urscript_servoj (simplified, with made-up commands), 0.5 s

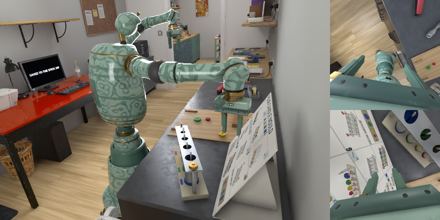R joints 67 101 -62 48 132 -113 132, 198 -799 181, -2 0 -100, -53 85 1, 40. L joints 135 24 -101 85 165 -121 102, 474 110 368, 0 0 -100, 0 -100 0, 110. Torso joints 308. Base. Camera -294 -1334 569, 38 84 -38, 89 -44 -8
right: servoj([1.1737, 1.7704, -1.0887, 0.8297, 2.3118, -1.9658, 2.3092])
right: rq_move(163)
left: servoj([2.3624, 0.4249, -1.7586, 1.4918, 2.8729, -2.1151, 1.7778])
left: rq_move(0)
set_torso([0.308])
set_base([0.000, 0.000, 0.0000])

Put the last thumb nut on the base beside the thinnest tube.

right: servoj([1.1614, 1.7866, -1.1227, 1.2284, 2.2867, -1.8540, 2.2909])
set_base([0.000, 0.000, 0.0003])
